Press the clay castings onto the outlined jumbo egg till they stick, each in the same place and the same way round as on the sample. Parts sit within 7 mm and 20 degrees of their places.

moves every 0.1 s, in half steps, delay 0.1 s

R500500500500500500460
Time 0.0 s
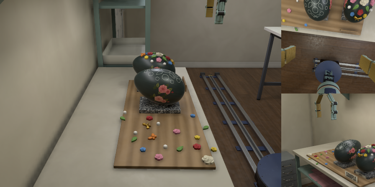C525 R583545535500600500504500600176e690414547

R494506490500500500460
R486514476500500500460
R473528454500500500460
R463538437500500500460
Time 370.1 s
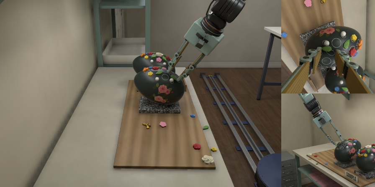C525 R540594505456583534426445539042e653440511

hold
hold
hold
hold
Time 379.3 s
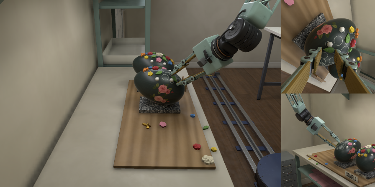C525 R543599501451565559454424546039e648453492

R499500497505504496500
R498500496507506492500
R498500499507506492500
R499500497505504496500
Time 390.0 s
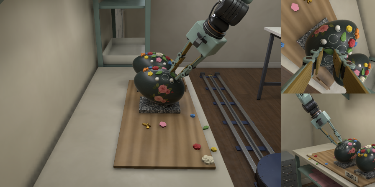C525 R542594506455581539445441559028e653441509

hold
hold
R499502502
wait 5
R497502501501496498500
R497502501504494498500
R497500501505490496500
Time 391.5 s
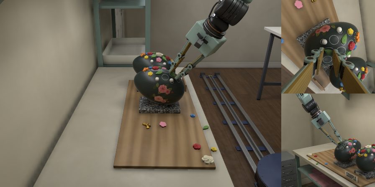C525 R541594506454581537436441549027e653441509

R497502501505488496500
R497502501505490496500
R497502501504492498500
R497502501501494498500
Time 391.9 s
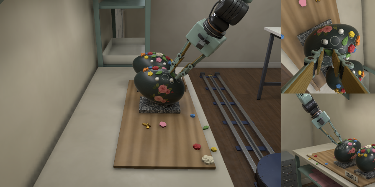C525 R541594506453581536431441542026e654440510

hold
hold
hold
R497504501500502500504
hold
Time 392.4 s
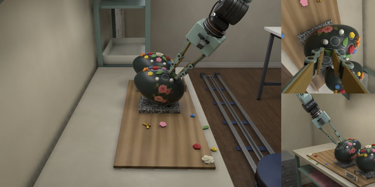C525 R541594506453581536430441541026e654440510

R498504499500500500500
hold
hold
hold
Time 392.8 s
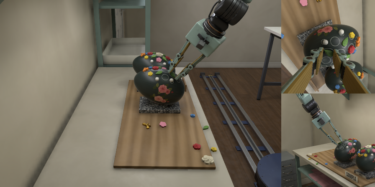C525 R540594506453581536430441541031e654441510

R503504499
hold
hold
hold
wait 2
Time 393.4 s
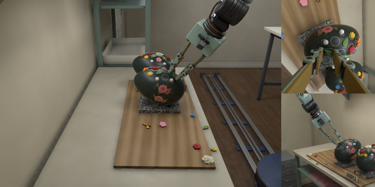C525 R541594506453581536431441541031e654440510

R501502498
R501500498
hold
R501500498502500501500
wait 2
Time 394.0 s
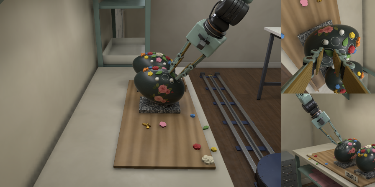C525 R541594505453580537431441541030e654441509

hold
hold
hold
R502498501
hold
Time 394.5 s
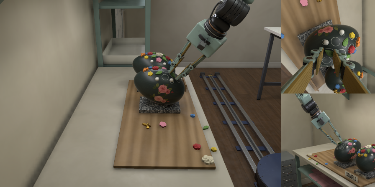C525 R541594506453580537431441541030e654440509

R501496498
R501498498499502502500
R501500498495510504500
R500500500491518504503
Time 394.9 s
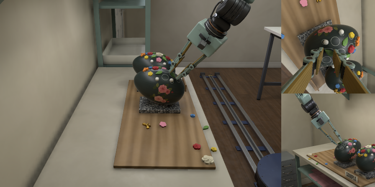C525 R541594505453580537433440544030e654440509

R499500502488522505500
R501500503488524505506
R501500503489524507500
R501500503489524507503
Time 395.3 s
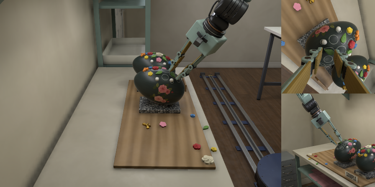C525 R541594506456581538445442560036e653441509

R502498504488522505500
R501498503488522505500
R501500503490520506500
R502500501491516504500
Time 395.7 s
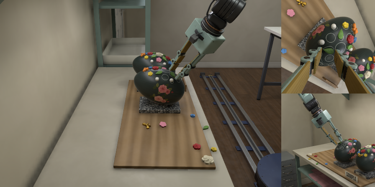C525 R542594506459583538458446573039e653441510

R501502503493510500500
R498504503493502496500
R496504502494498494500
R496502502493498496500
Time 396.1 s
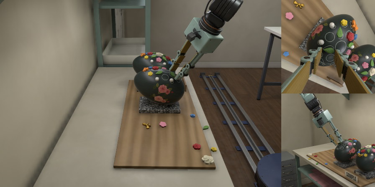C525 R541594507461585535460450577039e652441512

hold
hold
hold
hold
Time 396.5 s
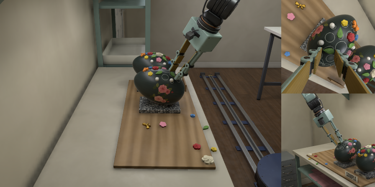C525 R541594507462586533459452578039e652440513

R502500501500500500490
hold
R500500500
hold
hold
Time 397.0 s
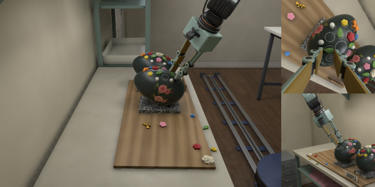C525 R541594507462586533459452578033e652440513

hold
R500500500500500500495
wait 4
R500498500
R500496500
R500494500
R499494497503496499500
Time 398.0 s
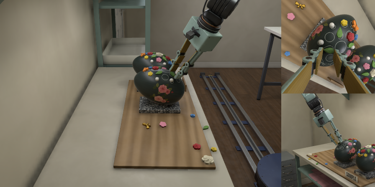C525 R541594507462586533459452578033e653440513

R499498497508488498500
R499500497513482498500
R499502497515478497500
R500500496515478497500
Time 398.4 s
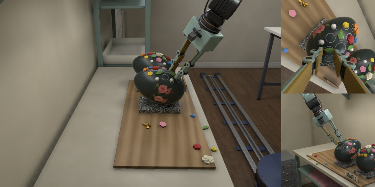C525 R541593507459584535449447568033e653440512

R500502496515478497500
R502502497513482498500
R501500498
hold
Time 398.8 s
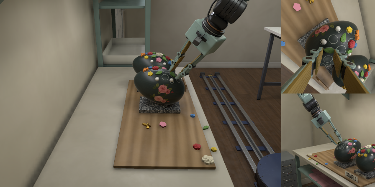C525 R541594506456582537441442556033e654441510

hold
R500500500500500500500
hold
hold
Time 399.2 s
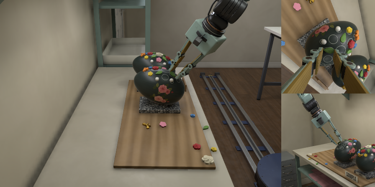C525 R541593506456582537441442556033e654440510

R497502501
R497504501
hold
R500502500500500500510
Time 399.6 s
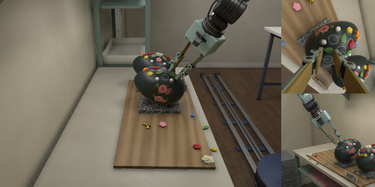C525 R541594506456582537441442556033e653441510

hold
hold
hold
hold
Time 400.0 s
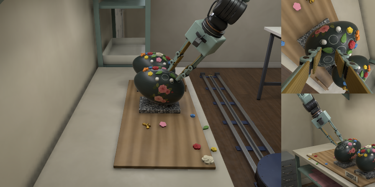C525 R541594506456582537441442556043e653441510

R500500500500500500492
R500500500500502500487
hold
R500500500500500500500
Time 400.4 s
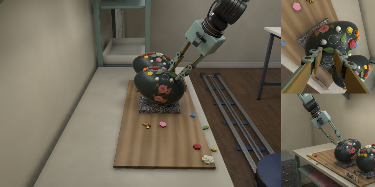C525 R541594506456582538441442557030e653441509

hold
hold
hold
R499502502
hold
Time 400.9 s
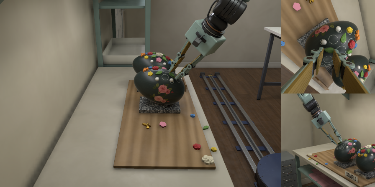C525 R541594506456582538441442557030e653441510

hold
R500504500
R497504501
hold
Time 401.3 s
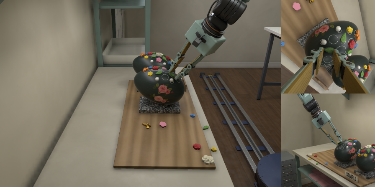C525 R541594506456582538441442557030e653441510

hold
hold
hold
R500504500500500500503
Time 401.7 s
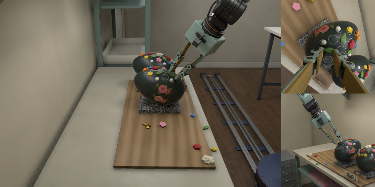C525 R541594506456582538441442557030e653441510

hold
R500504500
R500504500
hold
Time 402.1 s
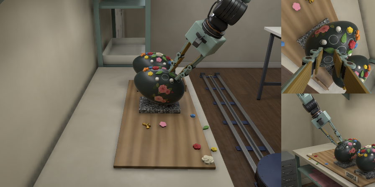C525 R541594506456581538442442557033e653441509

hold
hold
hold
hold
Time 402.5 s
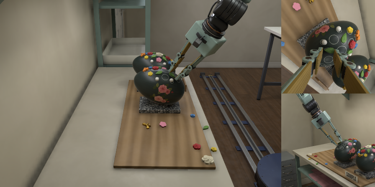C525 R541595506456581538442442557034e653441509

R500502500
R500500500
hold
R500498500500500500500
R501498498502500501500
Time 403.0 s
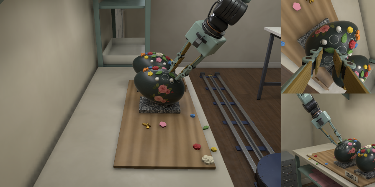C525 R541594506456581538442442557033e653441509

hold
R500500500
hold
hold
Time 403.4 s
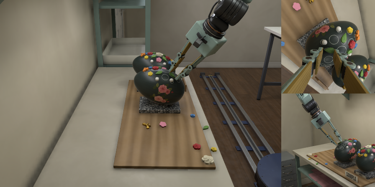C525 R541594506455581538442441556033e653441509

hold
R506484494
R513472486502498501508
R517480463510488499500
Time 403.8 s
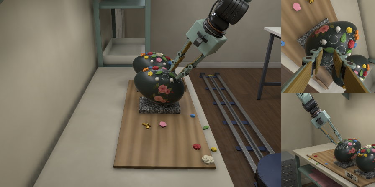C525 R543591505455581538442441556035e656439509

R514504441521476496500
R505532429534464494500
R500548433543458493500
R494556439547456490500
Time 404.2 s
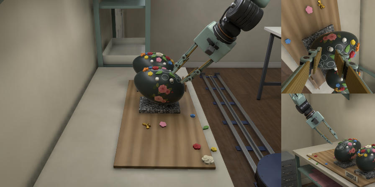C525 R544596491449574544428435526041e654446496

R494554443550456490500
R495550449550458490500
R494552450550460490500
R495550453551462488500
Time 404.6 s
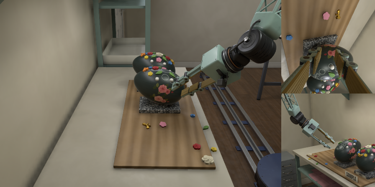C525 R543607480440561552422442479041e649460479

R492552454552462486500
R489556455553466485500
R488558454555468486500
R484564451555470486500
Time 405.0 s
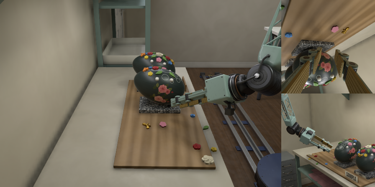C525 R540619470433548557426469440041e644479463

R481566454552474486500
R474560469541480489500
R470550487530486492500
R472532504515490497500
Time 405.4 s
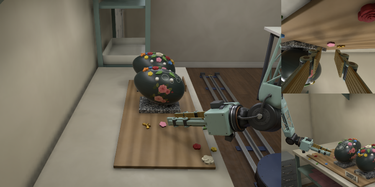C525 R535631463429536561434499425041e639500452

R478518510504494500500
R489504510
hold
hold
